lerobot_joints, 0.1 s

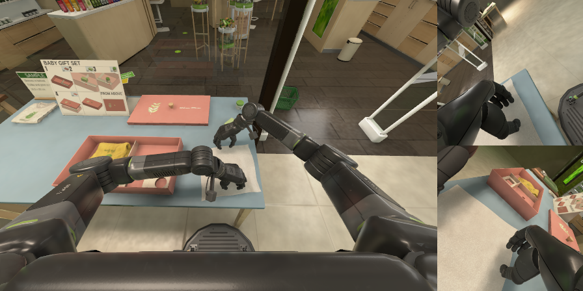R joints 57 20 -62 68 87 -71 -61, 499 -34 44, 0 0 -100, -10 100 0, 35, tips 15 21 124, 21 72 125, 4 72 125, -12 72 122, -28 75 109. L joints 53 26 -83 114 55 -57 1, 295 -56 43, -1 0 -100, -10 99 1, 35, tips 15 -22 124, 21 -72 126, 4 -72 125, -12 -73 121, -28 -75 109. Torso joints 330. Base. Head 0 52. Camera 75 0 616, 60 0 -80, 0 -100 0
{"right_j1.pos": 57.2, "right_j2.pos": 20.0, "right_j3.pos": -61.7, "right_j4.pos": 68.1, "right_j5.pos": 87.2, "right_j6.pos": -70.7, "right_j7.pos": -61.1, "right_grip.pos": 37, "right_thumb_x.pos": 14.8, "right_thumb_y.pos": 21.5, "right_thumb_z.pos": 124.2, "right_index_x.pos": 20.8, "right_index_y.pos": 71.6, "right_index_z.pos": 125.3, "right_middle_x.pos": 4.2, "right_middle_y.pos": 72.3, "right_middle_z.pos": 125.0, "right_ring_x.pos": -12.5, "right_ring_y.pos": 72.5, "right_ring_z.pos": 121.7, "right_little_x.pos": -27.7, "right_little_y.pos": 75.0, "right_little_z.pos": 108.9, "left_j1.pos": 53.3, "left_j2.pos": 26.0, "left_j3.pos": -83.1, "left_j4.pos": 113.9, "left_j5.pos": 55.2, "left_j6.pos": -57.0, "left_j7.pos": 0.8, "left_grip.pos": 37, "left_thumb_x.pos": 15.4, "left_thumb_y.pos": -21.7, "left_thumb_z.pos": 124.0, "left_index_x.pos": 21.0, "left_index_y.pos": -72.2, "left_index_z.pos": 125.6, "left_middle_x.pos": 3.9, "left_middle_y.pos": -71.7, "left_middle_z.pos": 124.8, "left_ring_x.pos": -12.3, "left_ring_y.pos": -72.9, "left_ring_z.pos": 121.3, "left_little_x.pos": -27.8, "left_little_y.pos": -74.9, "left_little_z.pos": 109.2, "t1.pos": 330.4, "forward.pos": 0.0, "left.pos": 0.0, "turn_left.pos": 0.0, "pan.pos": -0.1, "tilt.pos": 52.1}

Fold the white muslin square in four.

{"right_j1.pos": 56.1, "right_j2.pos": 19.3, "right_j3.pos": -61.8, "right_j4.pos": 66.3, "right_j5.pos": 86.9, "right_j6.pos": -69.7, "right_j7.pos": -62.9, "right_grip.pos": 37, "right_thumb_x.pos": 15.3, "right_thumb_y.pos": 21.5, "right_thumb_z.pos": 123.8, "right_index_x.pos": 20.8, "right_index_y.pos": 71.8, "right_index_z.pos": 125.3, "right_middle_x.pos": 4.2, "right_middle_y.pos": 72.4, "right_middle_z.pos": 124.9, "right_ring_x.pos": -12.5, "right_ring_y.pos": 72.4, "right_ring_z.pos": 121.7, "right_little_x.pos": -27.6, "right_little_y.pos": 74.8, "right_little_z.pos": 108.9, "left_j1.pos": 52.0, "left_j2.pos": 25.9, "left_j3.pos": -83.9, "left_j4.pos": 112.3, "left_j5.pos": 54.4, "left_j6.pos": -55.5, "left_j7.pos": -0.6, "left_grip.pos": 37, "left_thumb_x.pos": 15.5, "left_thumb_y.pos": -21.4, "left_thumb_z.pos": 124.0, "left_index_x.pos": 21.0, "left_index_y.pos": -72.7, "left_index_z.pos": 125.1, "left_middle_x.pos": 3.9, "left_middle_y.pos": -71.8, "left_middle_z.pos": 124.8, "left_ring_x.pos": -12.3, "left_ring_y.pos": -72.9, "left_ring_z.pos": 121.3, "left_little_x.pos": -27.8, "left_little_y.pos": -74.7, "left_little_z.pos": 109.2, "t1.pos": 330.4, "forward.pos": 0.0, "left.pos": 0.0, "turn_left.pos": 0.0, "pan.pos": -0.1, "tilt.pos": 52.1}
